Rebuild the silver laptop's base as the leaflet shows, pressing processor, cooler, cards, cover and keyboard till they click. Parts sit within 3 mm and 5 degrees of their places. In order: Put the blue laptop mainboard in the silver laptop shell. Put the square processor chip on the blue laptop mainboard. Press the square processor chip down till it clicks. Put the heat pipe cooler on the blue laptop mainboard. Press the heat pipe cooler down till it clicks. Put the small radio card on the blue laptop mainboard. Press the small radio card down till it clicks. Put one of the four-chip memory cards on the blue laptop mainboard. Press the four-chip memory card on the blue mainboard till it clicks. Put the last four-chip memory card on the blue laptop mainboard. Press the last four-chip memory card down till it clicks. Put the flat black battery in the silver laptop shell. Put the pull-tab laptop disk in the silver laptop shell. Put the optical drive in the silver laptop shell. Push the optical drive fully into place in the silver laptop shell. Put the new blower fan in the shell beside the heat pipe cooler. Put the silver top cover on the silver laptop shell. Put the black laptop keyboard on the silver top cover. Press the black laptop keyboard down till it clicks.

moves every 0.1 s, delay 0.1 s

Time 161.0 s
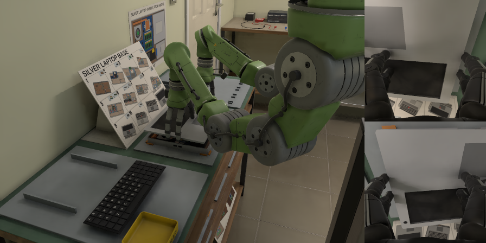C528 R520629531496599490464489407124t519430647i518570647m482570647r482429647e571586480 L498629488503599510464510407124t518570647i518430647m482430647r482570646e528596417

Rt499510503 Lt500490502r500489503
hold
hold
R499505495r500513503 L504503501501499500500r500489504
R499511495499499500500 L504509500
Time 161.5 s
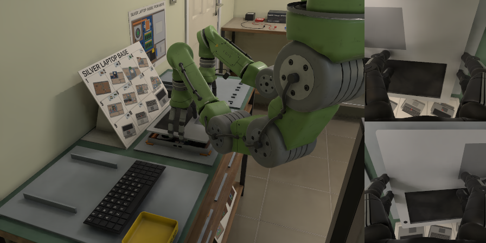C528 R520629532497599491465490407124t518430647i518570647m482570647r482429647e571587480 L499629489503599510465511407124t518570646i518430647m482430647r482570646e529597417

R499511495t500510502 L504510500501499499500
R499508495 L503506501
R499507494 L503505501t500489503
R499507494 L503504501
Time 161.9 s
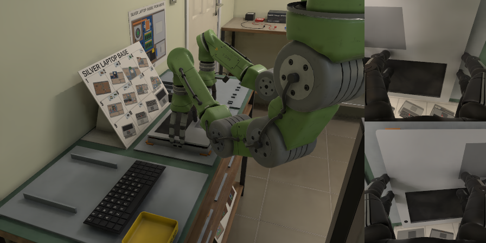C528 R520633532497599490465490407124t518430647i518570647m482570647r482430647e571589480 L499634488504599510466511407124t518570646i518430647m482430647r482570647e529599416

L503502501
Rt501509502 Lr500488503
hold
hold
R499502495500499500500 L503500501500500500500t500488503
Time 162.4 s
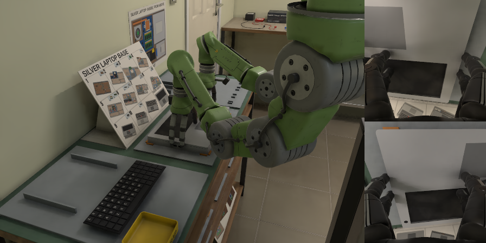C528 R520634532497600491465490407124t519430647i518570647m482570647r482430647e571590480 L499635488503599510466511407124t518570646i518430647m482430647r482570647e529599416

R500503496501499500500t500509502 L503501500
R500504497501500500500 L502502500499500500500
R500504497501500500500 L502503499499500500500
R499504497501500500500t500507502r500510502 L502503499499500500500r500489502
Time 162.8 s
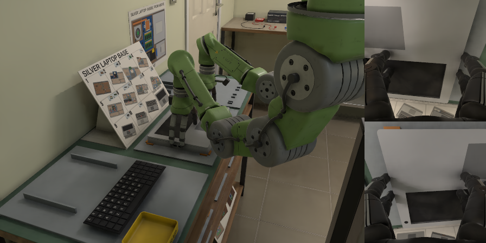C528 R520635532497600493466493406122t519433647i518570647m482570647r482432647e571591479 L499636488502600508466508406123t518569647i518430647m482430647r482569647e529599417

R500504497501500500500r500509502 L502504499499500500500t501490502
Rt499505502r500508502 Li500501500r500491502
Rt499504501r500507502 Lt501492502r500492502
Rt499503501 Lt500493502r500493502
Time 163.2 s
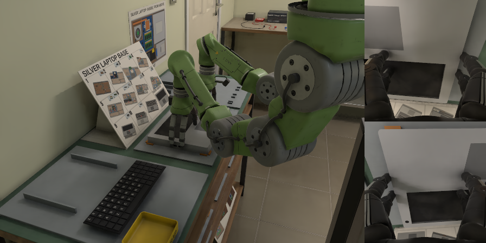C528 R521636532497600494465494406122t518433648i518571646m482571646r482433647e572591479 L499636488502600507466507406123t519568647i518428646m482430647r482567647e529598417

Rt500503501i500498501r500506502 Li500503501
R500503497t500502501i500497501r500505502 Lt500494502r500494502
R501501500499500500500 L501501497502500500500i500503501
R502499503497500500500t500501500m500499501r500505501 L500498493503500499500t500494501r500494502
R503496505497500501500r500503501 L499495492503500499500t500496501i500503501r500495501
R503492505t500497499r500501500 L499493492502500499500i500501500r500498500
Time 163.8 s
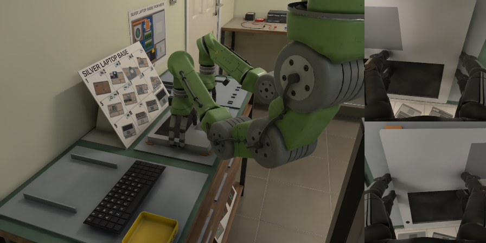C528 R521635533497600491465491407120t518434648i518570647m482570647r482436648e571590481 L499635486503600509466510407118t519564648i518431647m482430647r482564648e529600414

R503488503t500496499i500501500r500496499 L499489494t500501500i500499500r500504499
R502486501500500500500m500500499r500495498 L500487495t500505499r500507499
R501484500r500495498 L500484497t500506498r500506498
R500483499 L500483498r500504499
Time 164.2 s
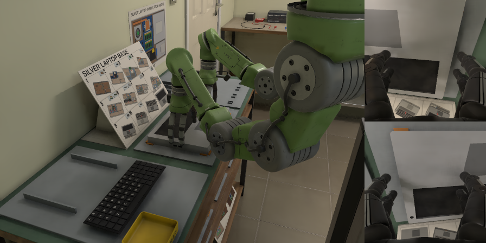C528 R522630535497599490465490407124t518430647i518570647m482569647r482433647e571586482 L498631485504599511466511407120t519566648i518430647m482430647r482567648e529598414

R501489499m500501500e499495504 L501489498t500503499e500488504
Rr500499500 L501496498
hold
L500500499501500500500
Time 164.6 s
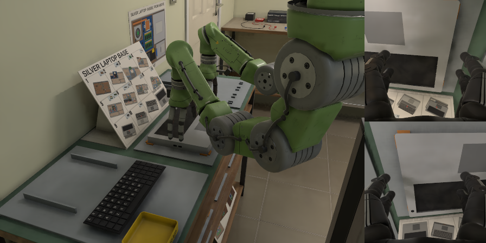C528 R522627535497599490465490407124t518430647i518570647m482570646r482430646e570585482 L498627484504599510466511407125t519570647i518430647m482430647r482570647e529595414

hold
hold
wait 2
R501499498 L501500498
L501499498
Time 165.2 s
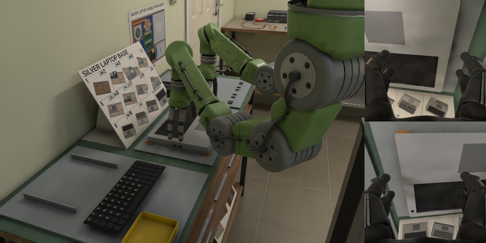C528 R522627535497599490465490407124t518430647i518570647m482570647r482430647e570585482 L498627485504599511466512407125t519570647i518430647m482430647r482570647e529595414

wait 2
L501500498
hold
R500497503503499502500 L499499496503502503500t500494500i500506500m500506500r500495500
R499493510510498506500 L495496493508505508500t500488500i500511500m500511500r500489500
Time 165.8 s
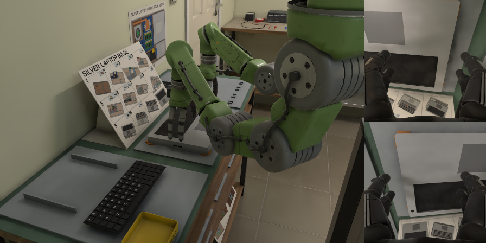C528 R522627535496599490466490407124t518430647i518570647m482570647r482430647e570585482 L498627485503599511465512407124t519570647i518430647m482430647r482570647e529596413

R500487520518496509500 L489494487513511514500t500488500i500512500m500512500r500489500
R502482532525493511500 L484492480516516520500t500492500i500510500m500510500r500489500
R505479544529490510500 L479491473515520525500t500495500i500504500m500504500r500496500
R508479554530488507500 L475492467511523528500i500503500m500503500r500496500
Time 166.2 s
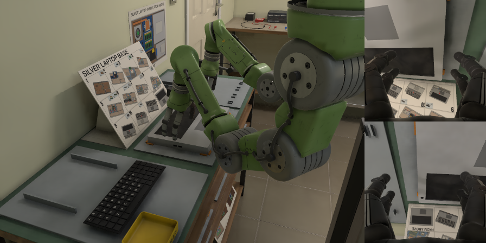C528 R521621547483597517473512404124t518430647i518570647m482570647r482430647e574594480 L492623479485594531446519418098t519557647i518443647m482444647r482557647e535608399

R512480560529487502500 L472494461504525529500t500503500i500506500m500506500r500495500
R515482561527488497500 L470496454498526528500i500502500m500501500r500499500
R517484559525489491500 L470498448491527526500t500501500
R517484556524490485500 L469500443485527523500t500494500i500506500m500506500r500493500
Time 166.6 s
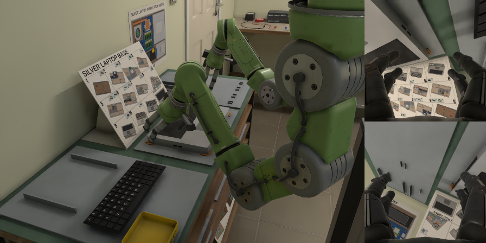C528 R526612573476584549490548413124t518430647i518570647m482570647r482430647e574597484 L480620462464582545416493446096t519558647i518447647m482447647r482554647e541614382

R514486545521493484500 L470503441480527518500t500496500i500499500m500499500r500500499
R508489528517497486500 L472506440476527511500r500501500
R503493513511499491500 L475509442473526503500r500504500
R501497504506500496500 L478510445472525495500
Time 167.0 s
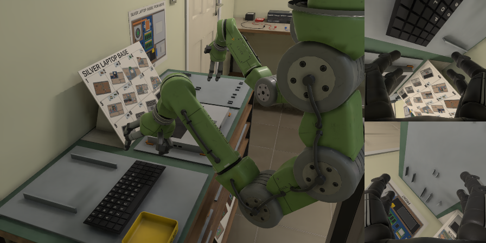C528 R531607590487572568510569428124t518430647i518570647m482570647r482430647e572597488 L468622438462585536407464489092t519554647i518447647m482447647r482553647e540612377

L483511451473522487500
L488512459475518482500
L493510469480513481500
L497508479486508484500
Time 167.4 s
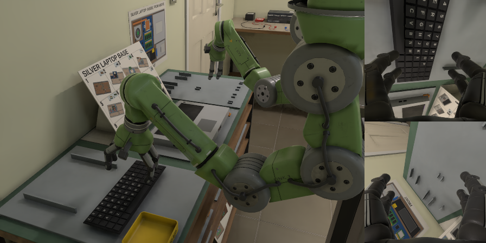C528 R531607591489570570511571430124t518430647i518570647m482570647r482430647e573598487 L462627418488599511405485529093t519554647i518446647m482446647r482554647e529598380

L499505487491505490500
hold
L501500498499500499500
hold
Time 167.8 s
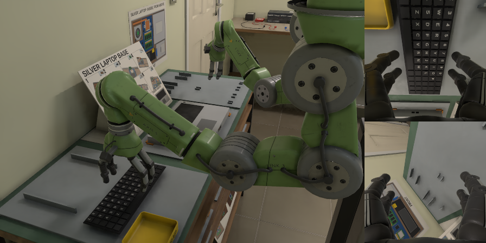C528 R531607591489570570511571431124t518430647i518570647m482570647r482430647e573598487 L461628414501600500407500536093t519554647i518446647m482446647r482554647e526592381

hold
L500508499
L500515500500500501500
L501516500
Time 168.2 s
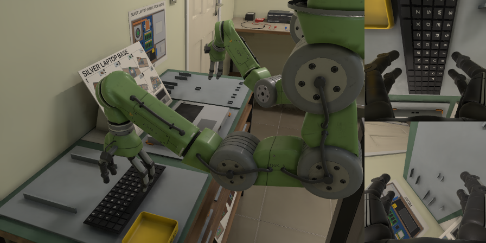C528 R531607591489570570511571431124t518430647i518570647m482570647r482430647e573598487 L461630414501600500406501535093t519554647i518446647m482446647r482554647e526594381

L501512499
L501510499
L501508499
L500505499
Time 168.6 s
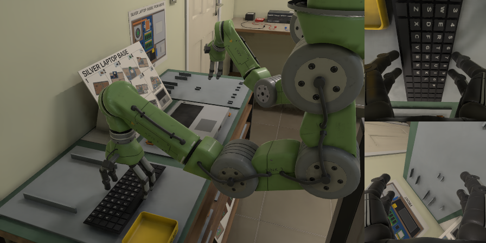C528 R531607591489570570511571430124t518430647i518570647m482570647r482430647e573598487 L462635414500600500406500535093t519554647i518446647m482446647r482554647e527598381

hold
L501502498500499500500
Lt500494499i500505500m500505500r500495500
Lt500491500i500510501m500510501r500490501
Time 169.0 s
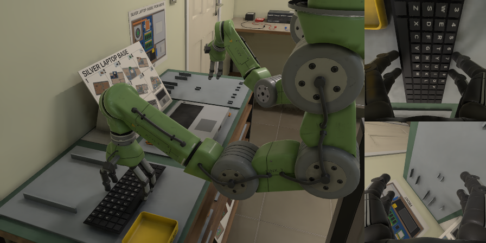C528 R531607591489570570511571430124t518430647i518570647m482570647r482430647e572598487 L462636414500600500406500534093t519554647i518446647m482446647r482554647e527598381

L500502499
hold
Lt500495500i500510500m500510500r500491500
Lt500495500i500511500m500511500r500490500
